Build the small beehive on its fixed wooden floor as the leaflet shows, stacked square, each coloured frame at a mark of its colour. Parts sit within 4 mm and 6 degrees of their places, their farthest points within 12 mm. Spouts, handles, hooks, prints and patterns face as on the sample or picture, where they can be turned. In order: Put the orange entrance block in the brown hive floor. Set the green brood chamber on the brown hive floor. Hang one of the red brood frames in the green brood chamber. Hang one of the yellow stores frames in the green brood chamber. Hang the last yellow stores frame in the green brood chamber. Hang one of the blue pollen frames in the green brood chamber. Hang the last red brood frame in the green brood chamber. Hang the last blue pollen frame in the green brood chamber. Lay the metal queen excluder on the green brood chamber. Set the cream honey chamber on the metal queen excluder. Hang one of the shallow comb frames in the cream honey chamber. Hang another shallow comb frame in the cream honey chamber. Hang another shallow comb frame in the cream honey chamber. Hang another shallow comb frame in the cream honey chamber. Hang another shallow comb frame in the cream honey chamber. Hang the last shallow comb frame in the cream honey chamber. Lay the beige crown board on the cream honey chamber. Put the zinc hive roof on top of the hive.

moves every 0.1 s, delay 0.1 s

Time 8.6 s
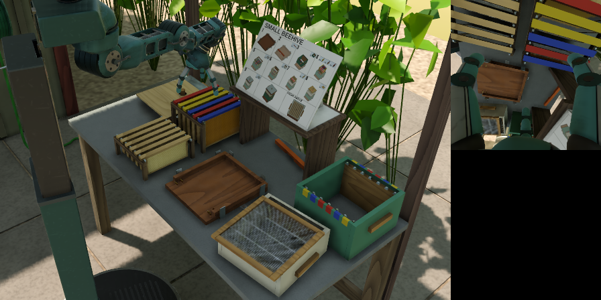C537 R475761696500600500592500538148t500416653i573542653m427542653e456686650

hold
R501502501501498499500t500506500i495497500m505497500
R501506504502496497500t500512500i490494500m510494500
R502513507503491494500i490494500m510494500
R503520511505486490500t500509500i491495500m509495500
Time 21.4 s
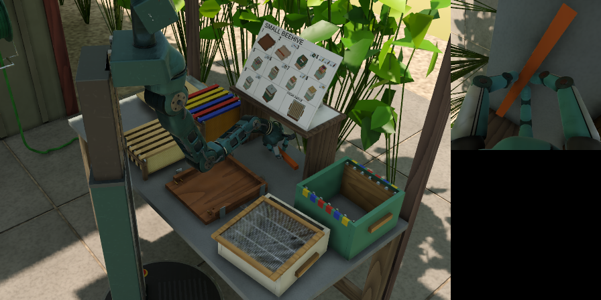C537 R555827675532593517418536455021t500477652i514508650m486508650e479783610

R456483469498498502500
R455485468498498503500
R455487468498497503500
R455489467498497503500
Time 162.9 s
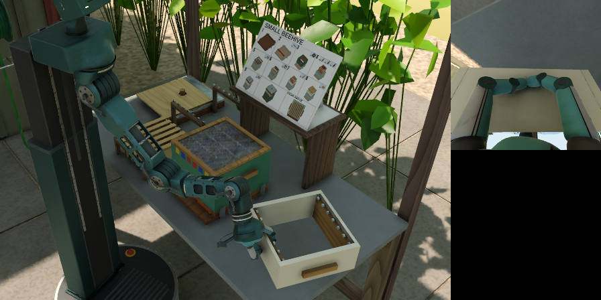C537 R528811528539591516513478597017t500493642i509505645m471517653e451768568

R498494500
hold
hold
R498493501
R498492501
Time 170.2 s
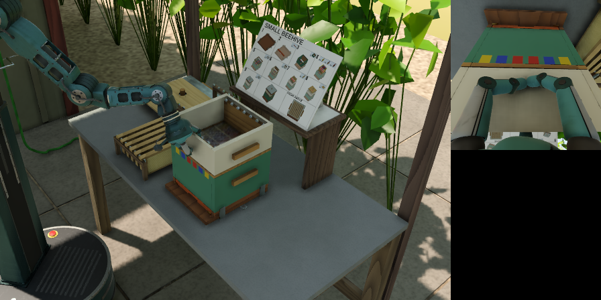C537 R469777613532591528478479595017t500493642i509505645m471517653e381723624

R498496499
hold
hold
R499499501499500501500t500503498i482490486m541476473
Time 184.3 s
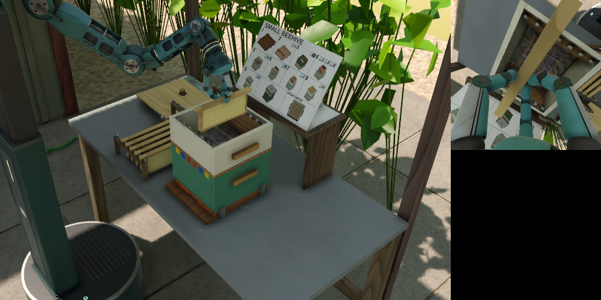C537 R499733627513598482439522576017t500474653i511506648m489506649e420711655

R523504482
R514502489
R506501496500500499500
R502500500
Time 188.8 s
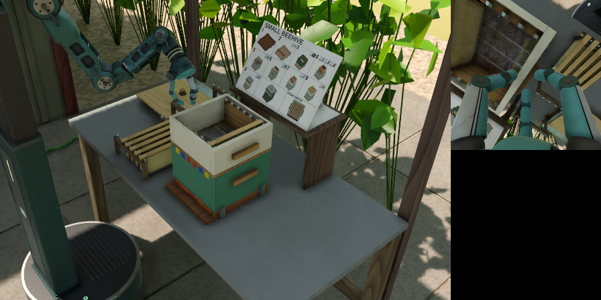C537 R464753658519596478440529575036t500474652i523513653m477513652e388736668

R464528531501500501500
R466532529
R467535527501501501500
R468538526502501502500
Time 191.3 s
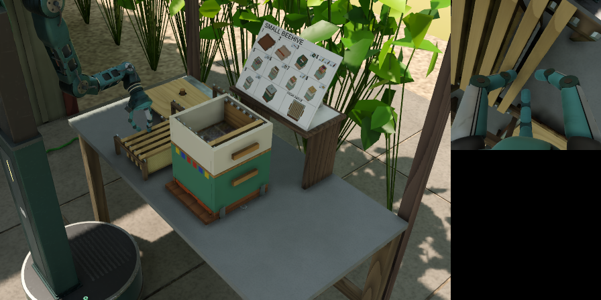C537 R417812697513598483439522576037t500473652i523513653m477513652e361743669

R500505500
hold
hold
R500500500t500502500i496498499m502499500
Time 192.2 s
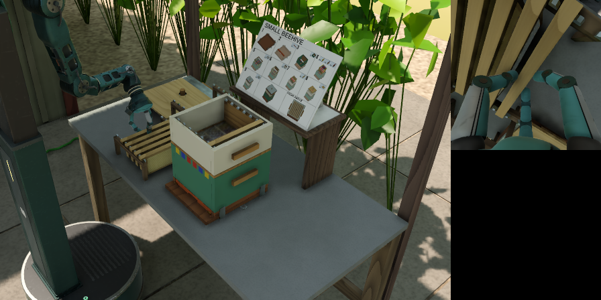C537 R417814697513598483439522576030t500475653i519511652m480512653e362743670

Rt500521490i477487485m523487485
Rt500522489i478487485m522487485
Rt500524489i480489487
Rm518490489
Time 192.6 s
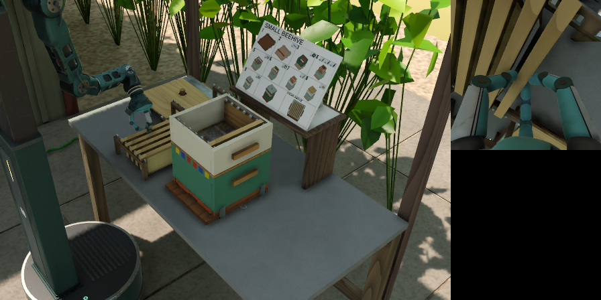C537 R417814697513598483439522576018t500474653i512507649m488507649e362743670

hold
hold
R500496500
R499491501
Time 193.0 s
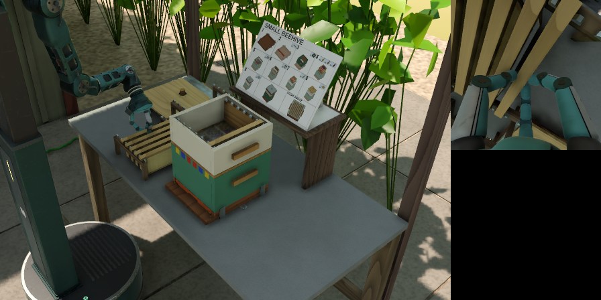C537 R417814697513598483439522576017t500474653i511506649m489506649e362743670

R499481501501500500500
R499471502502500501500
R500459500503500502500
R502451498503500503500
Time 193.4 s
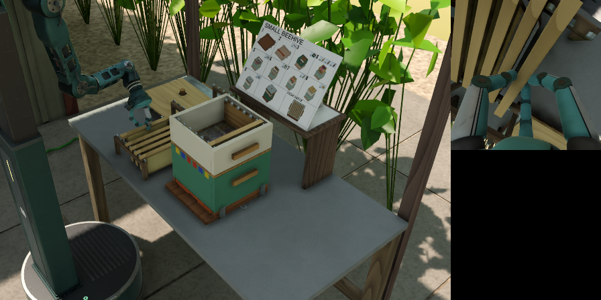C537 R417807698513598484439520577017t500474653i511506649m489506649e360743668

R506448493
R510449489
R516450484498499500500
R520452480497499498500
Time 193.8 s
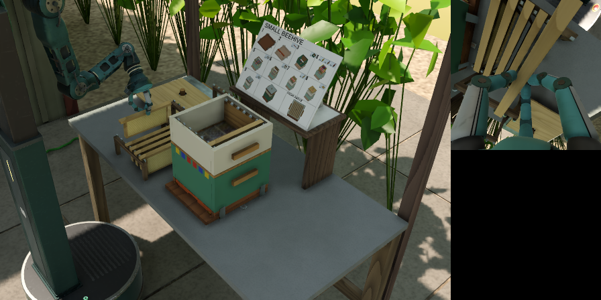C537 R419787696510599487439516577017t500474653i511506649m489506649e360743667

R523454476495500497500
R524455475494500497500
R525456474495500497500
R527457474496500497500
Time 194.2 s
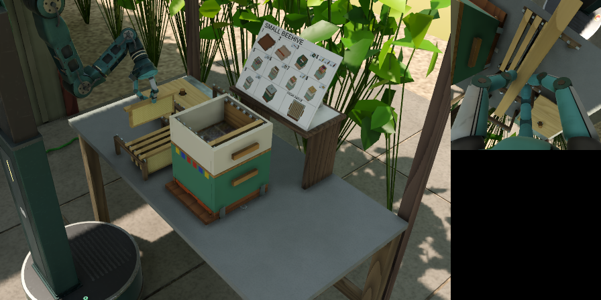C537 R428768686513598482438522576017t500474653i511506649m489506649e365742669

R529459474497500498500
R531461474497500498500
R533463473
R535465472499501498500
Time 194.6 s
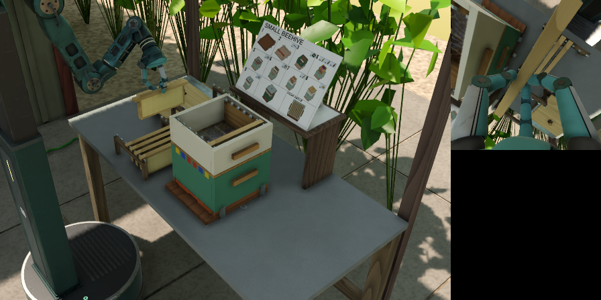C537 R439750675516596478439527575017t500474653i511506649m489506649e376740672

R537468471
R538471470
R540476469501500499500
R542481468
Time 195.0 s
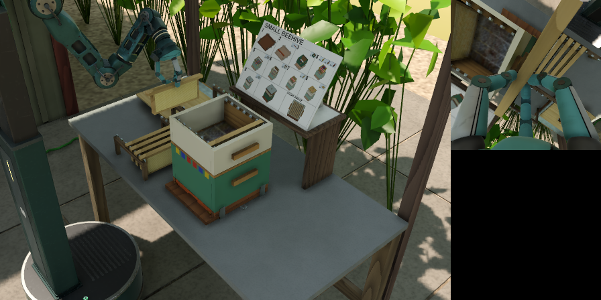C537 R454737663517596477440528575017t500474653i511506649m489506649e391734672

R544488468501500500500
R545493467
R545498467501500501500
R545500467
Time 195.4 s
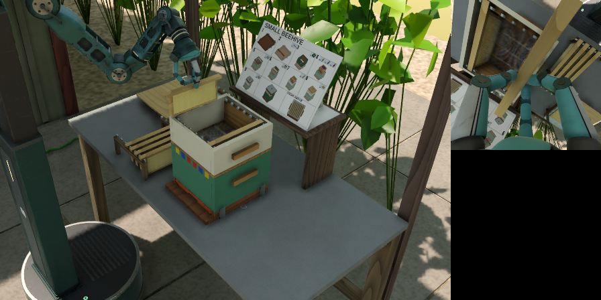C537 R472732649516596479440526576017t500474653i511506649m489506649e405726667

R545502467501500500500
R544504467501500500500
R540505471501500500500
R534504476
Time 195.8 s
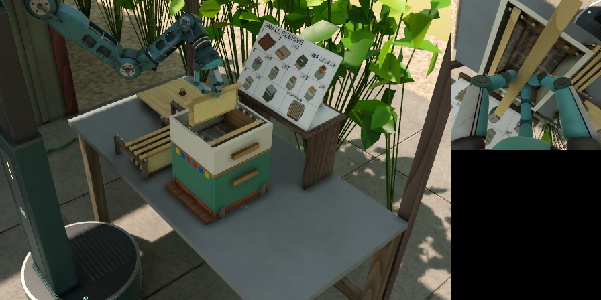C537 R491733635514597480440524576017t500474653i511506648m489506649e416716659

R524503484501500499500
R514502490
R506501496
hold
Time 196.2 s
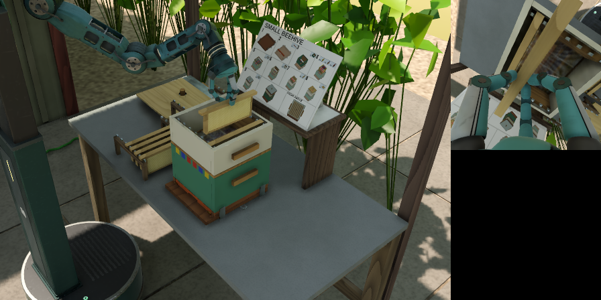C537 R502734627513597482440523577017t500474653i511506648m489506649e423708654

R500500501
hold
Rt500522490i486492491m514492491
R500503500t500519492i490494494m509495494
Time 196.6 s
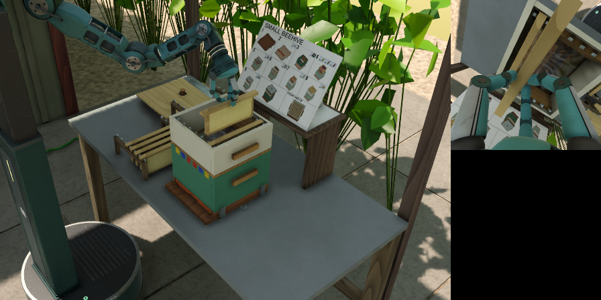C537 R502734627514597482440523577017t500474653i511506648m489506649e423708654

R500507500500500499500t500516494i494496496m506497496
R500515500t500514495i496498498m504498498
R500523500t500512496i498499499m502499499
R500531500501500499500t500511496i499499499m500500499
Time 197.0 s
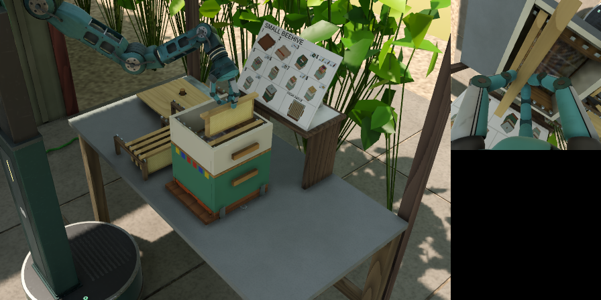C537 R502738627515597482440523577017t500473653i511506649m489506649e422709654

R500535500i500500499
R499535500t500510497i501500500m499500500
R499530500
R499523500t500509497m499501501
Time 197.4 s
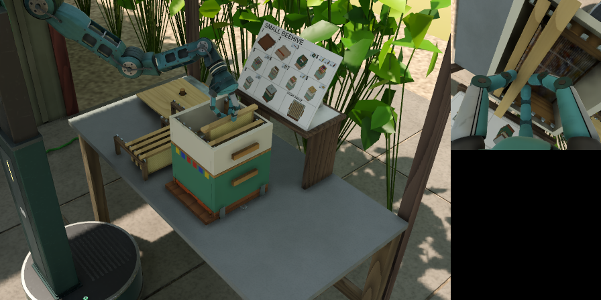C537 R503751627515597483440523577019t500473653i512507649m488507649e419713654

R500516500
R500511500
R500508500i500500501
R499504500
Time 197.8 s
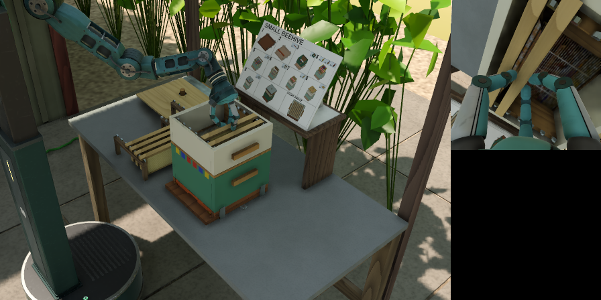C537 R502759626515597483440523577021t500474653i513507649m487508650e417715654

R499502500t500508497
R500500499t500506498i502501501m498501501
R501499499t500503499i507504502m494503502
Rt500500499i509505502m491505502
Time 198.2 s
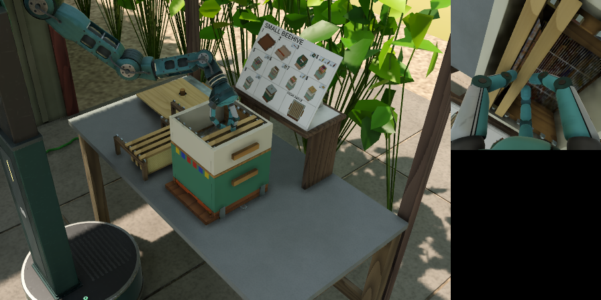C537 R502761626516597483440523577021t500474653i513507650m486508650e417715654

R501499499i509505502m492505502
Ri507504501m493504501
Ri503502501m497501501
Ri501500500
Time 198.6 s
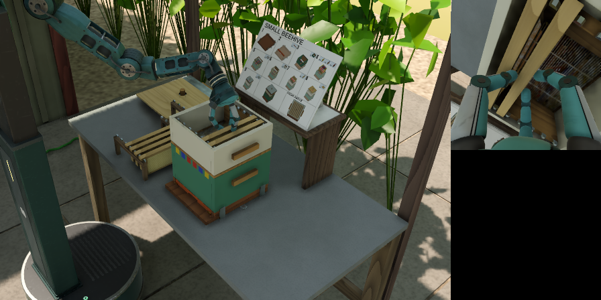C537 R503760626516597483440523577035t500474652i522513652m478513652e418715653

R499499501m501499500
R499495501
R498491502
R493486507499500500500
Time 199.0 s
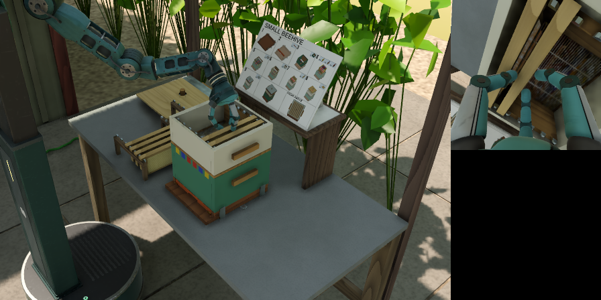C537 R503759626516597483440523577036t500474652i523513653m477513653e417715654

R485483513
R475483521499500500500
R467485527499499499500
R461490531498499499500
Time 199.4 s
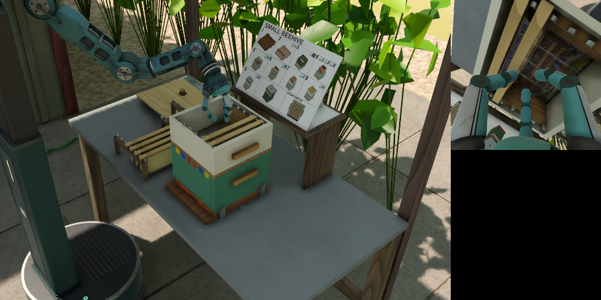C537 R495752632516597481440525576036t500474652i523513653m477513653e413719656

R458494533
R456498535499501500500
R457500535499501500500
R458505535499500500500
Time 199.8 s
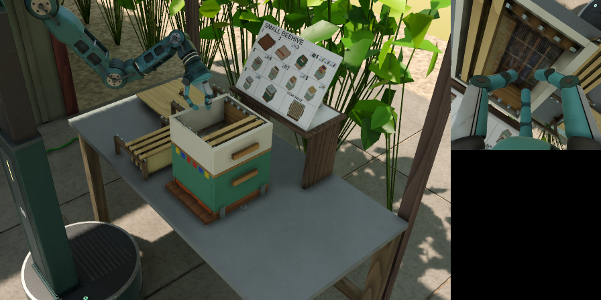C537 R478750646518596479441528576036t500474652i523513653m477513653e401729663

R458509534499500500500
R459514532
R460519531
R463526529
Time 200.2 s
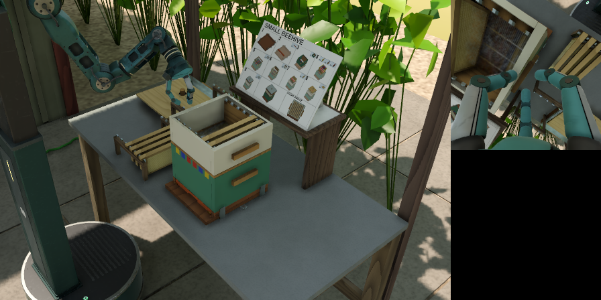C537 R461754660519596478441529575036t500474652i523513653m477513653e387736668

R466532527501501502500
R468536525
R469539524
R470541523501500502500
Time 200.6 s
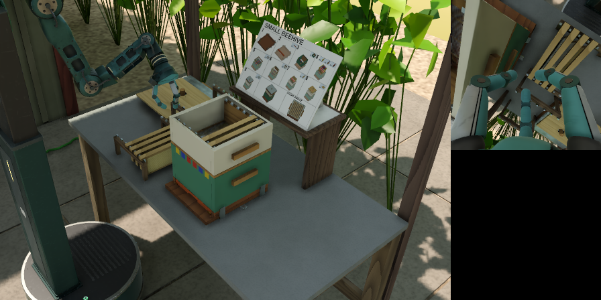C537 R447767671518596478441528576036t500474652i523513653m477513653e374741668

R471541522502500502500
R472542521502500502500
R473543521
R474544521502499502500
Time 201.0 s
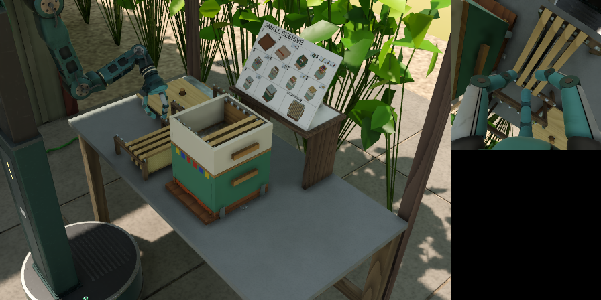C537 R435785680516597480441526576036t500474652i523513653m477513653e365743666

R475543520
R478538517502500501500
R482532514502500501500
R487523510
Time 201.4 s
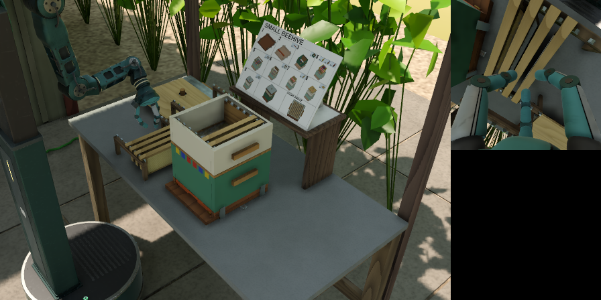C537 R426802688515597482440523576036t500474652i523513653m477513653e361743665

R492514506
R496506503
hold
hold
